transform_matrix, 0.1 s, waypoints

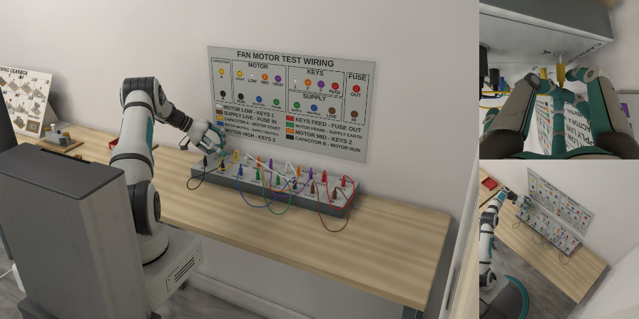R 751 208 97, 45 -67 -59, 66 -20 73, 0, tips 0 -5 133, 29 -10 147, 6 4 134, -5 5 134, -111 -36 129. Base. Camera -489 -626 814, 75 47 -46, 50 -86 -5
matrix: 0.606 0.657 0.449 0.751 0.712 -0.196 -0.675 0.208 -0.355 0.728 -0.586 0.097; gripper: 0.000; thumb: 0.000 -0.005 0.133; index: 0.029 -0.010 0.147; middle: 0.006 0.004 0.134; ring: -0.005 0.005 0.134; little: -0.111 -0.036 0.129
base: 0.000 0.000 0.000

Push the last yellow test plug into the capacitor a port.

matrix: 0.606 0.657 0.448 0.750 0.711 -0.196 -0.675 0.208 -0.356 0.728 -0.586 0.099; gripper: 0.007; thumb: 0.000 0.012 0.115; middle: -0.006 -0.009 0.118; ring: 0.007 -0.009 0.118; little: -0.111 -0.036 0.130
